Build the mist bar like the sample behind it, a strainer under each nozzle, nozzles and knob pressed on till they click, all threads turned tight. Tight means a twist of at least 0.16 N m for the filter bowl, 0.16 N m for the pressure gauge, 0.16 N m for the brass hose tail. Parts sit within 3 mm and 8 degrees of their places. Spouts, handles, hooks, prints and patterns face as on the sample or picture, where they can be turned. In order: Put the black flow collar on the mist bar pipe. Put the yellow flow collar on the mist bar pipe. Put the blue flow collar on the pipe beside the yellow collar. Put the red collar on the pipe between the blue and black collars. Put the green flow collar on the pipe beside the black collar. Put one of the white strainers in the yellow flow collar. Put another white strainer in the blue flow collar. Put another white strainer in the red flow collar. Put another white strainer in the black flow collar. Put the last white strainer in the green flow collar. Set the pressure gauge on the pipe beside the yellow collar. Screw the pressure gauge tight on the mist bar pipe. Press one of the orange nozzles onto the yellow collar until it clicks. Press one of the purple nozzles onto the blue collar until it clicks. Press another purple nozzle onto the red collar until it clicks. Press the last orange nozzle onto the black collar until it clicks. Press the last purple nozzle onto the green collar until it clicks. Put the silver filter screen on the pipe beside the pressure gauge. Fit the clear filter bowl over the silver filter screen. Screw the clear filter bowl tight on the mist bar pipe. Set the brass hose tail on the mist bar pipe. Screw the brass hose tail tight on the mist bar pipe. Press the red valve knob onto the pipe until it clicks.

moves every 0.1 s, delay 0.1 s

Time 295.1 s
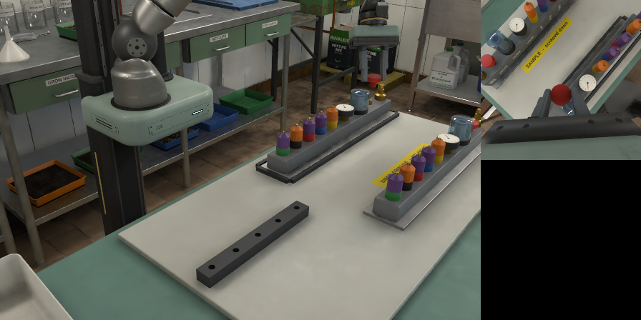C529 R581601543502591458400500495036e494520580

R512526535
R508534521
R503529509
R500518503
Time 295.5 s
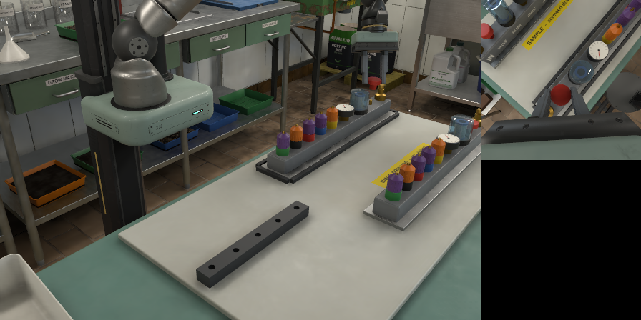C529 R584612554501591458400499496036e499527586

R500508500
hold
hold
R500500500
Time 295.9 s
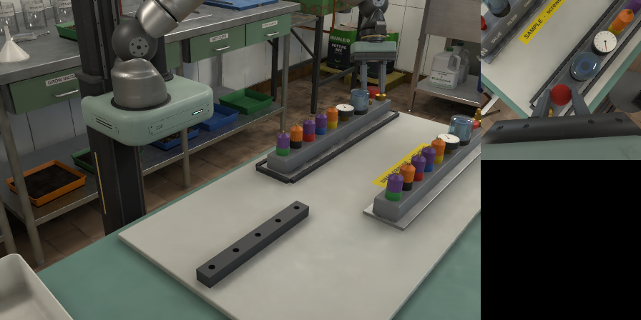C529 R584615554502591458400500495036e499528586

R500501500
R499502500
R499502500
R500503501
R500505500
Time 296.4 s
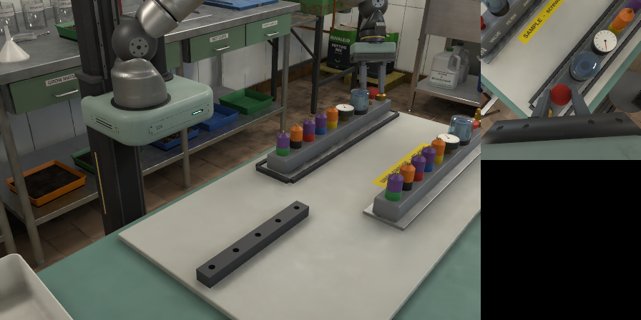C529 R584616554502591458400500496036e500528586

R500506500
R500506500
R500506500
R500505500
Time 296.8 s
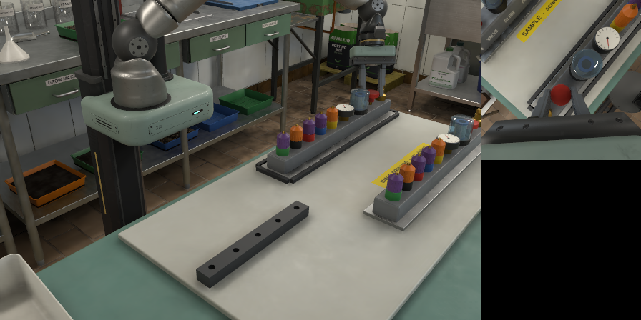C529 R584619554502591458400500495036e500529587

R500504500
hold
R500501500
hold
hold
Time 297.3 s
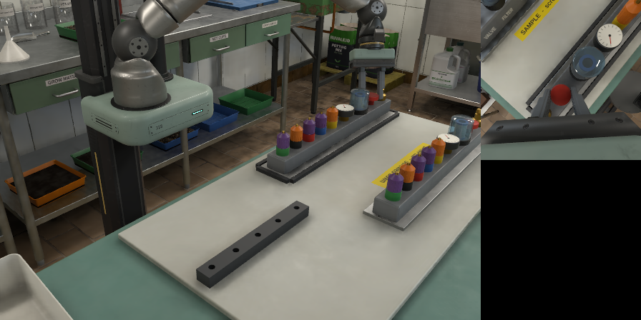C529 R584620554502591458400500495036e501529587

R500506500
R500511500
R500515500
R500518500
R500520500
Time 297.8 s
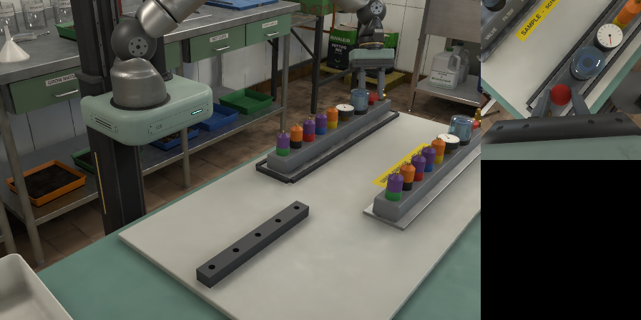C529 R584620554502590457400501496036e501530587

R500518500
R500510500
R500502500
R500500500
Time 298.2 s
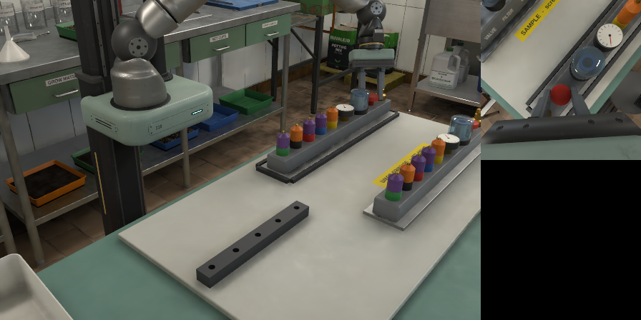C529 R584620554502590457400500495036e501530587

R500499501
hold
hold
R500499501500500500524
hold
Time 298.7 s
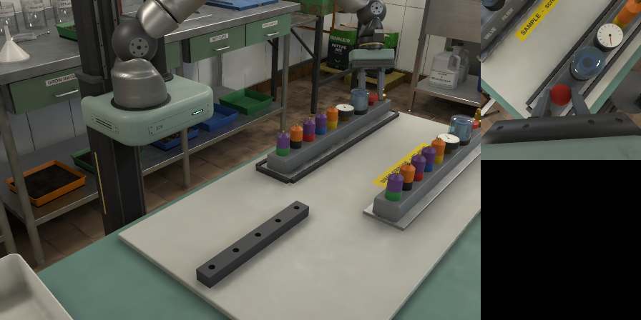C529 R584620554503590457400501495060e500529587

hold
R500500499
R500497499
R500491500
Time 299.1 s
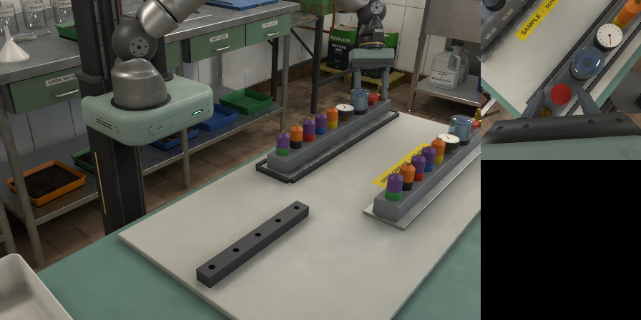C529 R584619554502590458400500495060e500529587

R500480500
R500468500
R500460500
R500458500
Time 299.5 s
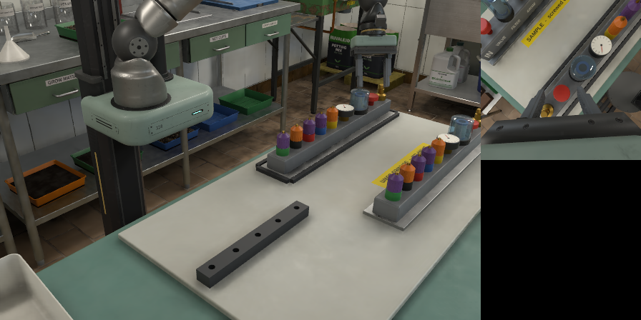C529 R584606554502591458400500495060e497524586

R500465500
R500477500
R500488500
R500496500
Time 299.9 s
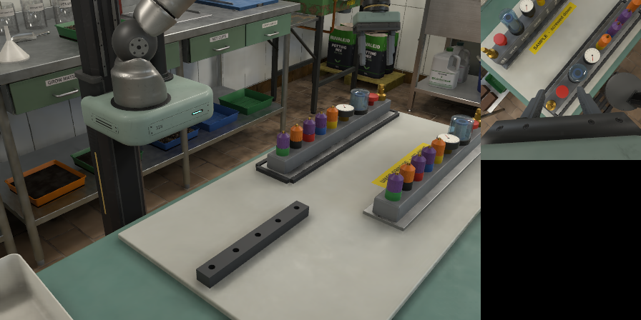C529 R584595554502591458400500495060e494521584

hold
hold
R500500500
hold
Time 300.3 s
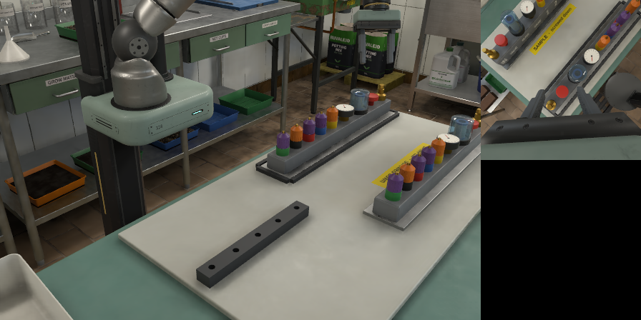C529 R584595554502590458400500495060e495521584

hold
hold
hold
hold
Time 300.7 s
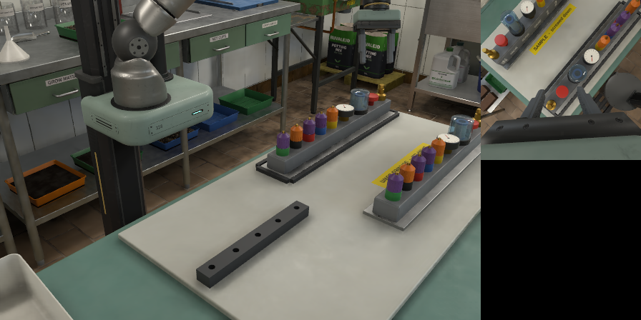C529 R584595554502590458400500495060e495521584

done
